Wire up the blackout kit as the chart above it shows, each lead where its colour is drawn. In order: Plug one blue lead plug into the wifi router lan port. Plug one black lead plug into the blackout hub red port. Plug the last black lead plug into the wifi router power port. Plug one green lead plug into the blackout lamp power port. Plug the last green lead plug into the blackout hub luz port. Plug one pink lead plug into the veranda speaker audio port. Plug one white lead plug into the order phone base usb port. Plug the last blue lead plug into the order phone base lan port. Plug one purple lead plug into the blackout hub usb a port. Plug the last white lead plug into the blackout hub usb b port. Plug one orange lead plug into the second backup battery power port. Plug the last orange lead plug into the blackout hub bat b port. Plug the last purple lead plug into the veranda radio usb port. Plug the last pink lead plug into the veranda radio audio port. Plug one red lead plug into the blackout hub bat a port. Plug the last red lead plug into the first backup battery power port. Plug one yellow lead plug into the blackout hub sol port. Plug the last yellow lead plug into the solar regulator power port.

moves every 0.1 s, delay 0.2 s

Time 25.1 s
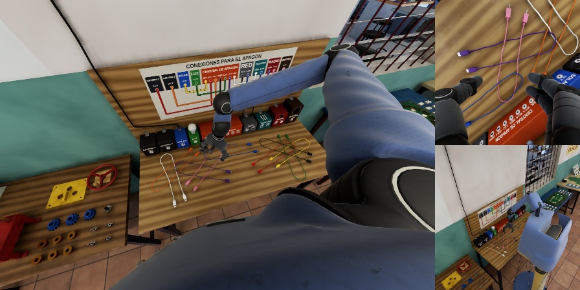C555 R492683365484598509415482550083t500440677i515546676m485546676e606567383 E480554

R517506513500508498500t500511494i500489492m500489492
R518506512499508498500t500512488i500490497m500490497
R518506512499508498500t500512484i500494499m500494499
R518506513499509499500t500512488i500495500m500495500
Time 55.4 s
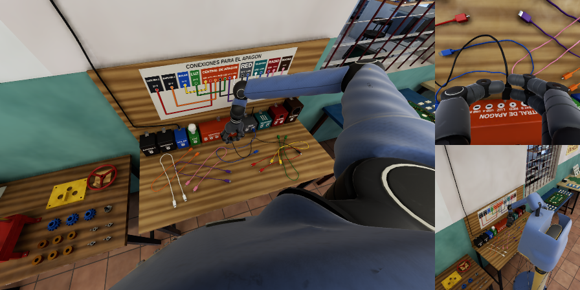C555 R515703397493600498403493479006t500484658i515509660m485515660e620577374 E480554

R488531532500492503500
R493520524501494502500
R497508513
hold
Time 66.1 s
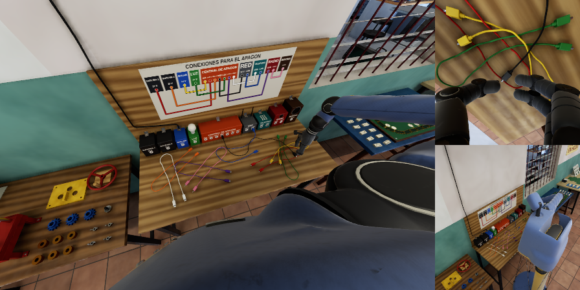C555 R632709388500600499556500583025t500476658i515522660m485523660e677560312 E480554

R498519502499514499500
R498509499500505499500
R500500498
hold
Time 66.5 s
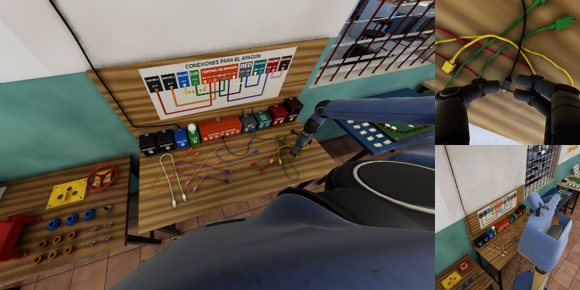C555 R632717389502600497574500567025t500476658i515522660m485523660e674564316 E480554

hold
hold
hold
hold
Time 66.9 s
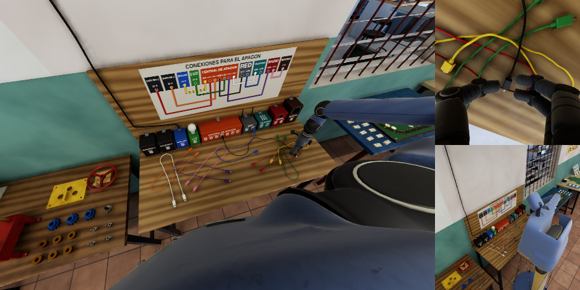C555 R632717389502600498574500567025t500476658i515522660m485523660e674564317 E480554

R499498499
hold
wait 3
Re501505498
hold
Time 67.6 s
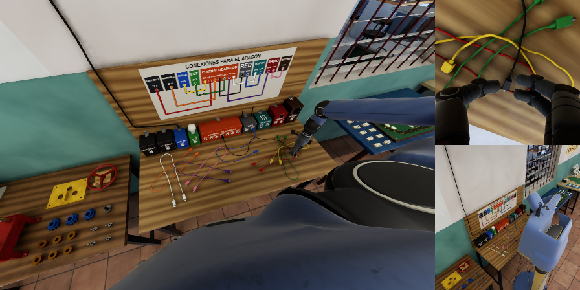C555 R632717389502600498574500567025t500476658i515522660m485523660e674564316 E480554

Re501505498
Re501505498
hold
Re500507497
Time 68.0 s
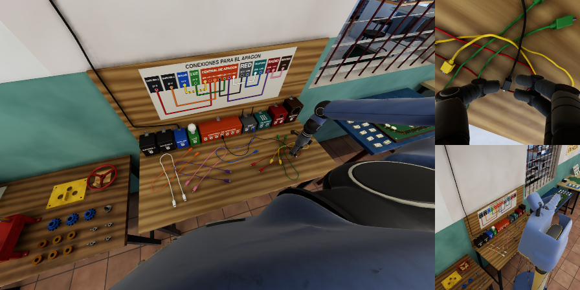C555 R632717389502600498574500567025t500476658i515522660m485523660e674565316 E480554

hold
hold
Re499505499
hold
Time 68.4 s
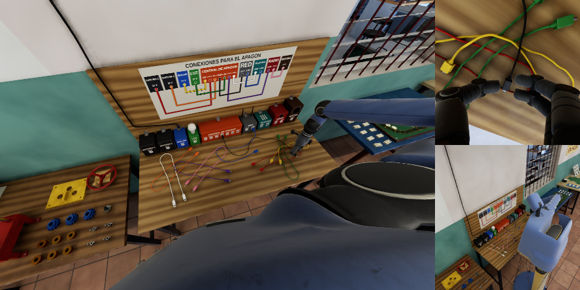C555 R632716389502600498574500567025t500476658i515522660m485523660e675565315 E480554

hold
Re500507498
hold
hold
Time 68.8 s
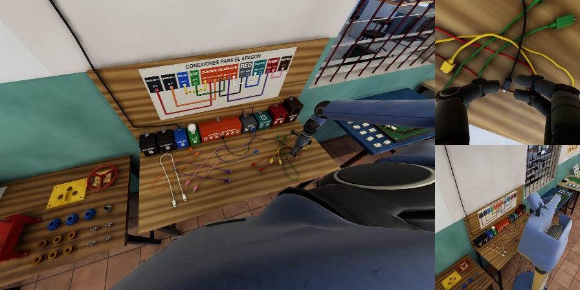C555 R632717390502600498574500567025t500476658i515522660m485523660e675567315 E480554

hold
Re500508498
hold
hold
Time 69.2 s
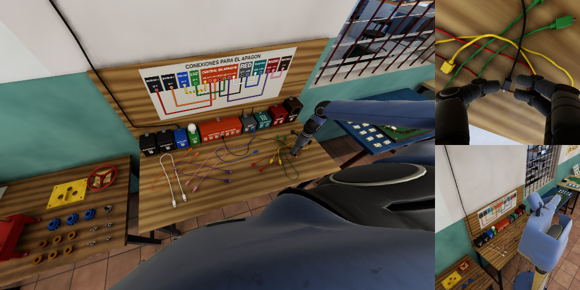C555 R632717389502600498574500567025t500476658i515522660m485523660e675568314 E480554

hold
Re500507498
hold
hold
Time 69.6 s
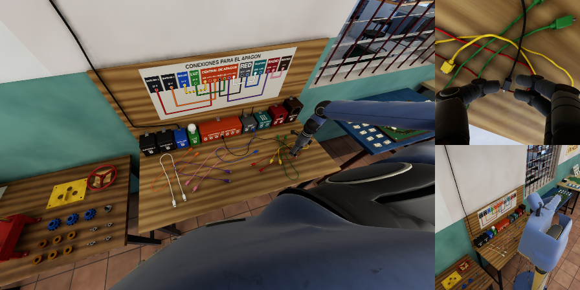C555 R632717389502600498574500567025t500476658i515522660m485523660e675570313 E480554

Re500508498
hold
Re500510497
hold
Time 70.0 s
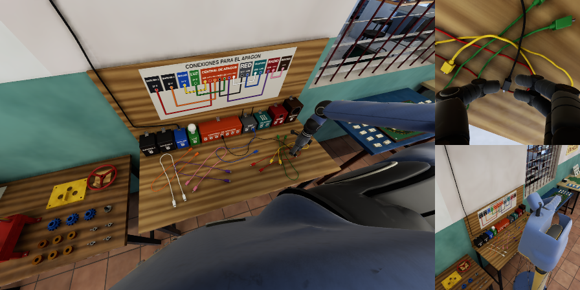C555 R632717389502600498574500567025t500476658i515522660m485523660e676571312 E480554

Re500509497
hold
Re500509497
Re500511496
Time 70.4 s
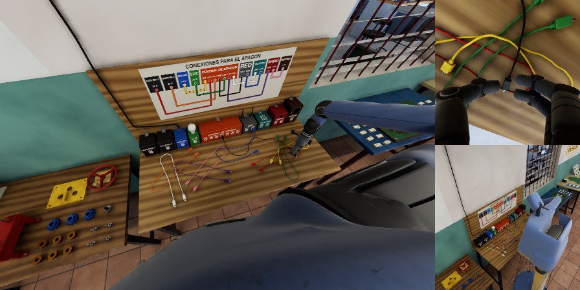C555 R632717389502600498574500567025t500476658i515522660m485523660e676573311 E480554

hold
Re500511496
R499498500e500515494
Re500515494
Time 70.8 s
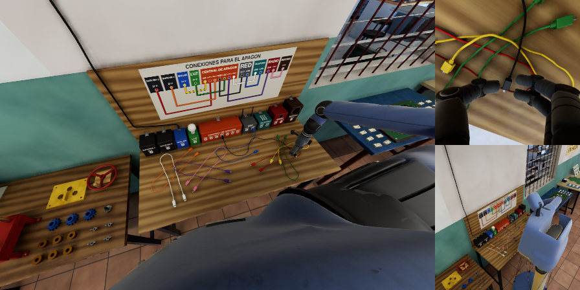C555 R632716389502600498574500567025t500476658i515522660m485523660e676575310 E480554

Re500513494
Re500515493
Re499516494
Re499518493
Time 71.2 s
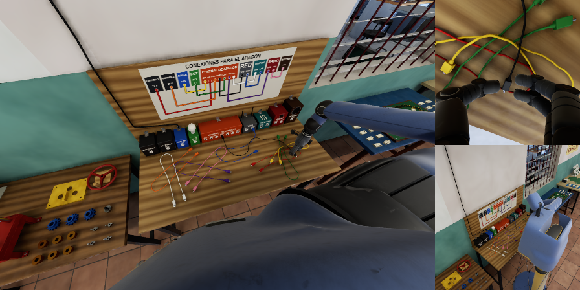C555 R632717389502600498574500567025t500476658i515522660m485523660e676580307 E480554

R501501499500504500500e499519492
R503507499500512500500
R503512499500514500500
R501515499500508500500
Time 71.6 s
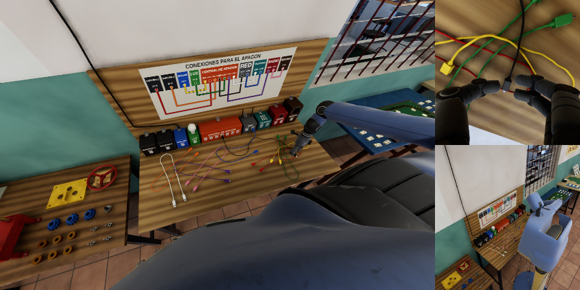C555 R632719389502600497581500559025t500476658i515522660m485523660e676586305 E480554

R500513499
R499511499
R499507499
hold
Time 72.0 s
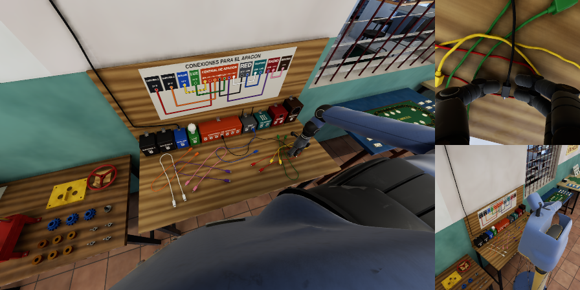C555 R633725390501600497583500555024t500476658i515522659m485523660e675592304 E480554

Ri500501501
hold
Ri500501501
Rt500505500i500496501m500495500
hold
Ri500496501
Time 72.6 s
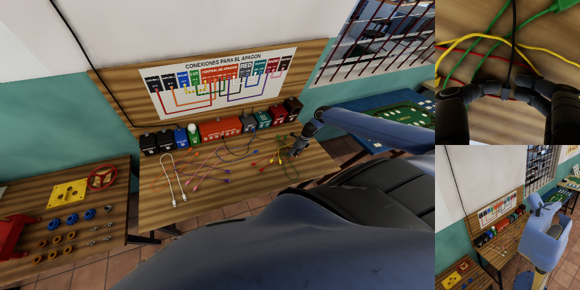C555 R633725390502600498583500555024t500476658i515522659m485522660e675593304 E480554

Rt500503501i500496501m500495501
Ri500496501
Rt500503500i500496501m500495500
Rt500498500i500496501m500501500
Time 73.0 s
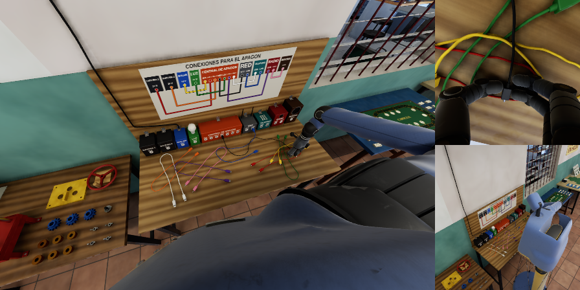C555 R633725390502600498583500555013t500481658i515517659m485516660e675593304 E480554

Ri500495501m500501500
Ri500495500
Ri500495500
Ri500496500
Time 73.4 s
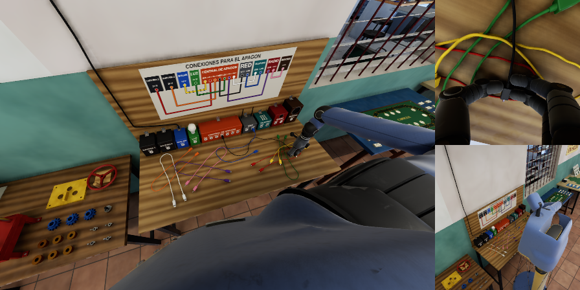C555 R633725390502600498583500555012t500480658i515512660m485516660e675593304 E480554

Ri500496500
Ri500496500
Ri500496500
Ri500496500
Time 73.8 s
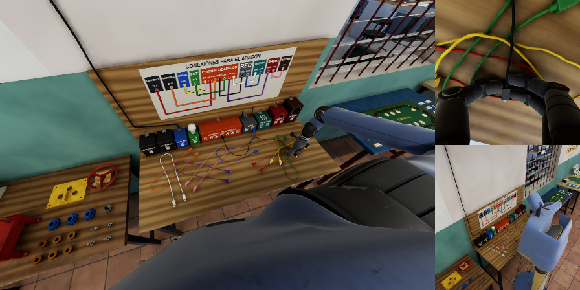C555 R633725390502600498583500555011t500480658i515509659m485516660e675593304 E480554

Rt500503500i500499500m500499500
Rt500507497i500497498m500495498
Rt500511495i500494496m500492496
Rt500512495i500492496m500491496
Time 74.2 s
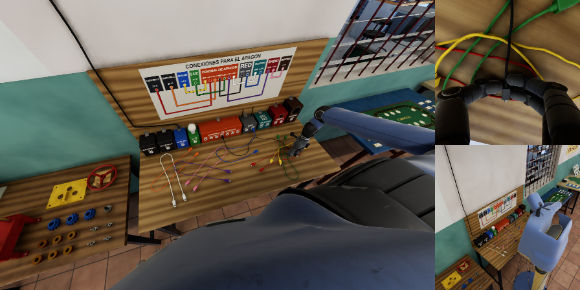C555 R633725390502600498583500555009t500480658i515508659m485516660e675593304 E480554

hold
Rt500510495
Ri500491496m500491496
Rt500510495
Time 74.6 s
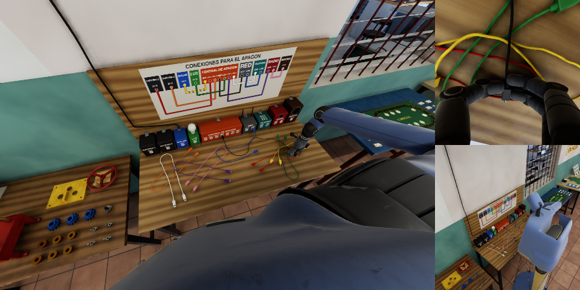C555 R633725390502600497583500555007t500483658i515508659m485515659e674593304 E480554

hold
R499498498
R499488498
R497475499500498500500
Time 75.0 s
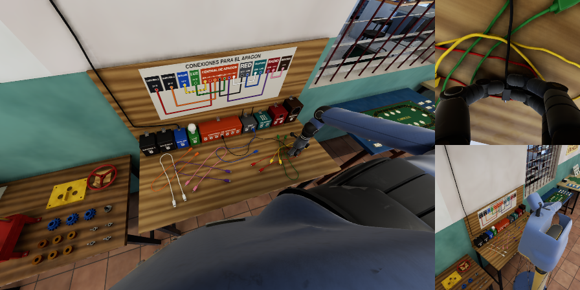C555 R633725390502600497583500555006t500483658i515508659m485515660e675593304 E480554

R488460503500488501500t500507497i500494498m500493498
R479456506499477501500i500494497
R473468508498471501500t500509496i500492497m500492497e492516509
R471485509497469502500t500510495i500491496m500491496e486536510
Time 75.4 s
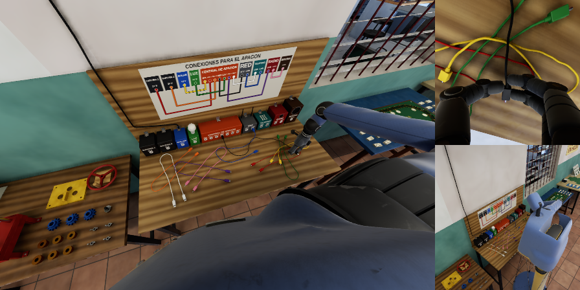C555 R628711391501600498573501569007t500482658i515508660m485515660e676583306 E480554

R472495509497470502500t500511494i500490495m500490495
R475497509498474501500
R477498507498477500500e485522516
R479499506498478500500e487511519
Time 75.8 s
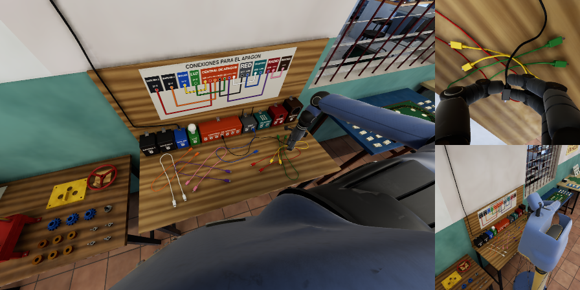C555 R617708395500600495537505593006t500483658i515508660m485515660e670596311 E480554

R479499506499478500500e489500522
R480499505499479500500e490497521
R481498505498480500500e489496522
R481499505498480500500e488496523
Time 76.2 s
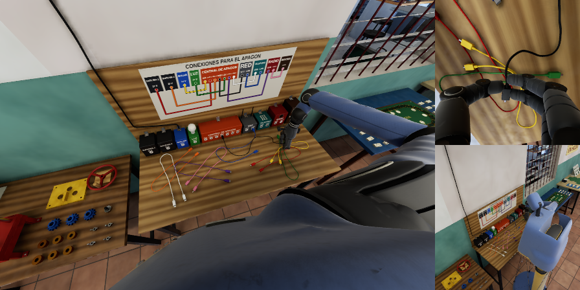C555 R608708398503600493506507600006t500483658i515508660m485515660e666597319 E480554

R481499506499480500500e488496522
R480500506499479500500e488497521
R480499505499479499500e487496522
R479499505498479499500e486495523
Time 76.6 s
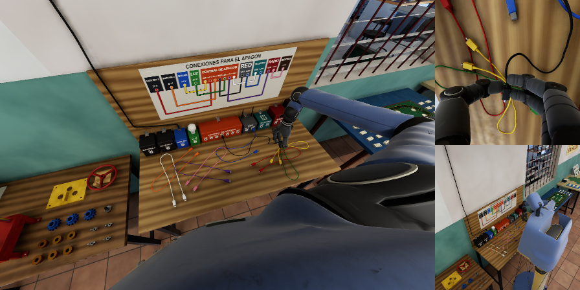C555 R601708401505599491479510597006t500483658i515508660m485515660e661595329 E480554

R479498506498479499500e485497522
R478498507499477499500e483498523
R475499507499474499500e482496524
R474499507499473499500e480495526
